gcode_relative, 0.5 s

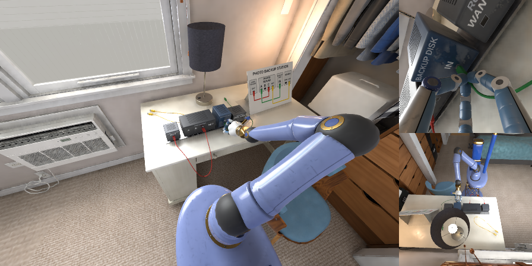R 518 -234 48, 83 1 -56, -56 -2 -83, 1, tips 0 -4 143, 8 6 145, -9 6 145. Base. Camera 13 125 654, 63 -22 -75, -33 -95 0

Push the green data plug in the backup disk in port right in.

G91 G1 X3.4 Y0.0 Z0.7 A0.0 B0.0 C0.0 S0.0
M100 (thumb) 0.0 6.7 -3.5
M100 (index) -7.7 -4.3 -6.5
M100 (middle) 7.8 -4.6 -6.4
